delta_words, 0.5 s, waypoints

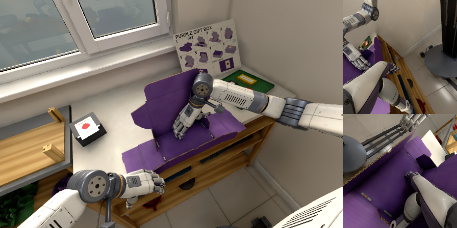R 57 560 446, 26 93 25, -81 35 -47, 96, tips 15 -36 106, 21 130 107, 4 131 108, -13 131 104, -31 125 83. L -134 559 157, -5 100 -2, -91 -5 -42, 96, tips 15 12 123, 21 -106 124, 4 -106 125, -12 -107 122, -28 -104 102. Base. Camera 1440, -7 72 69, 100 9 0

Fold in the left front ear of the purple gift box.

R right 2 down 15 away 2 tipright 3t499504503i500500500m501503501r501501500l500500500 L left 23 down 1 away 90 tipaway 0t500500500i500500500m500500500r500500500l499498499 B500500500
